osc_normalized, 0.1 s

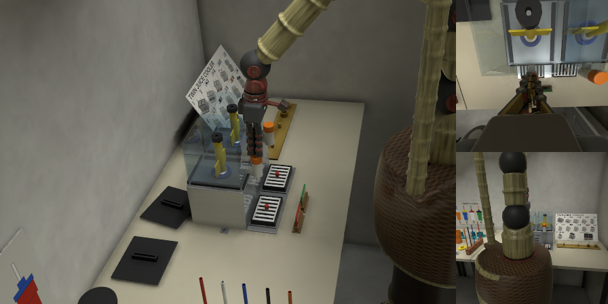R 390 383 252, 5 4 -100, 64 -77 0, 0. Base. Camera -666 1104 1164, 70 -42 -58, -57 -82 -10

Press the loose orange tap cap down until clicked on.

[0.002, 0.001, 0.027, 0.000, 0.000, 0.000, 0.39, 0.000, 0.000, 0.000]
